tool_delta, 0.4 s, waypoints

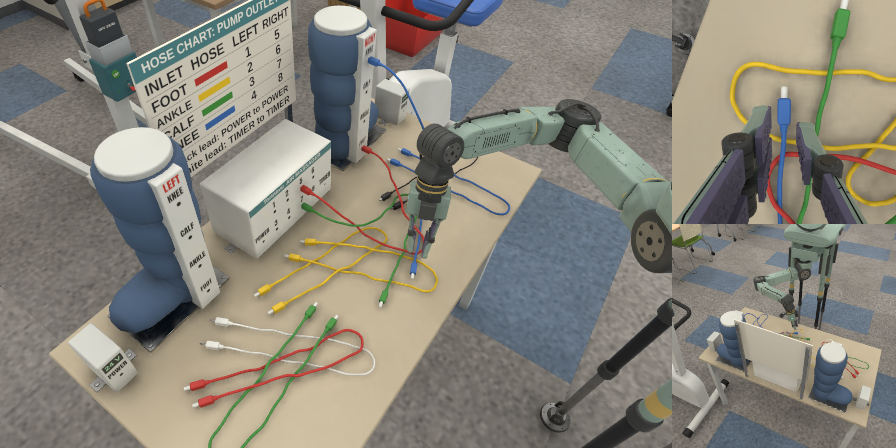R 199 830 657, -5 97 -24, -98 0 21, 19. Base. Camera 913, 1 76 65, 100 -2 0

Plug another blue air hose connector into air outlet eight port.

R503501544500502501500 B500500500
